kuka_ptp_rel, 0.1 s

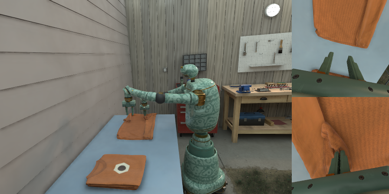R joints 74 27 -62 65 100 -115 -21, 606 -229 45, 0 0 -100, 100 2 0, 3. L joints 105 18 -80 38 129 -127 -25, 660 244 245, 0 1 -100, -100 0 0, 38. Torso joints 285. Base. Camera 317 1478 723, 15 -96 -25, -99 -13 -7

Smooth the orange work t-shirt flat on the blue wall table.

R: PTP_REL {A1 0.87, A2 0.75, A3 -0.09, A4 1.52, A5 1.86, A6 -1.72, A7 1.74}
R: GRIP(0.3)
